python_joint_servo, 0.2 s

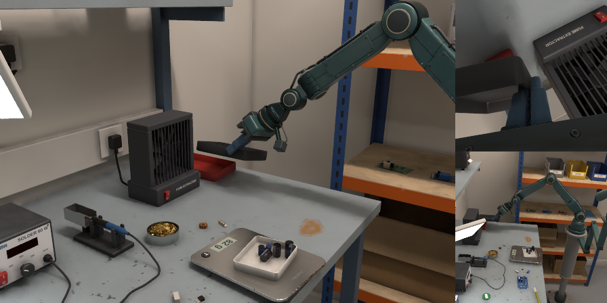R joints 6 42 92 -15 1 8, 665 4 114, 71 19 -68, 0 96 27, 2. Camera 13 953 491, 55 -78 -32, -82 -58 0
arm.servo_j([0.104, 0.724, 1.607, -0.265, 0.015, 0.133])
arm.gripper.move(0.002)

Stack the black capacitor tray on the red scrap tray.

arm.servo_j([0.056, 0.878, 1.348, -0.140, 0.120, 0.060])
arm.gripper.move(0.000)
